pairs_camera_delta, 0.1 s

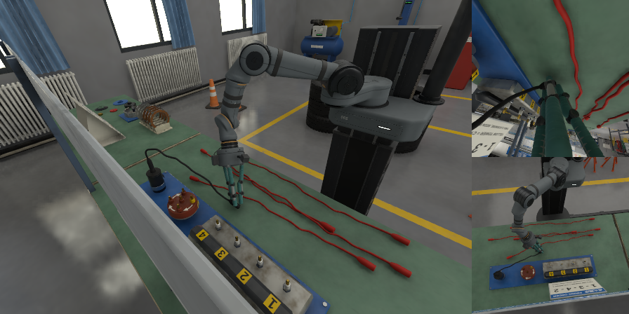R 1 165 799, 12 99 3, 23 -6 97, 20. Base. Camera 619, -7 -82 -57

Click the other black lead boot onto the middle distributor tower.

position x=+0 y=-5 z=-4 rotation rx=+0.0 ry=+0.0 rz=+0.1 grip=-20 | base forward=+0 left=+0 turn_left=+0.0
